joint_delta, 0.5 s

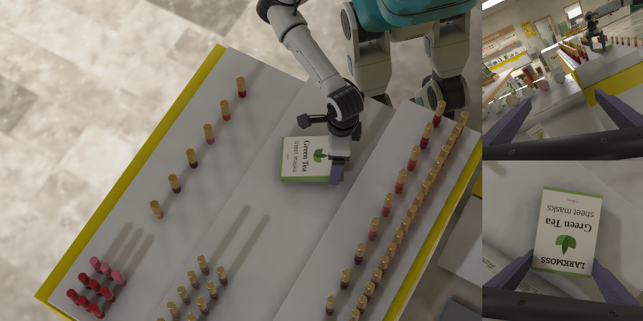R joints -51 131 50 74 -67 91 125, 517 -410 40, -1 -5 -100, -95 32 -1, 107. L joints -2 54 65 124 -57 90 -31, 332 328 207, 62 -73 -27, -78 -57 -25, 128. Torso joints 332. Camera 1257 -697 1675, -44 4 -90, 23 97 -7

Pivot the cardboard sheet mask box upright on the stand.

R513423532410592483482494 L500500500500500500501500
